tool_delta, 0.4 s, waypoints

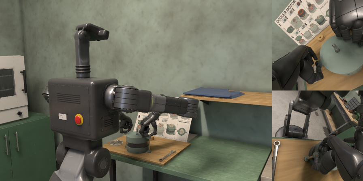R 59 489 1456, 0 100 0, -93 0 -36, 12, tips 17 28 106, 17 66 108, 6 43 74, -9 40 66, -21 39 60. L -72 491 1546, 0 100 0, -60 1 -80, 12, tips 17 -28 106, 18 -66 108, 6 -44 74, -10 -40 66, -21 -39 60. Base. Camera 595, 0 15 99, 100 2 0

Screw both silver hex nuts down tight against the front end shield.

R499500502500500456500t500500500i500500500m500500500r500500499l500500499 L499501501499500455501t500501500i500500500m500500500r500500499l500500500 B500500500
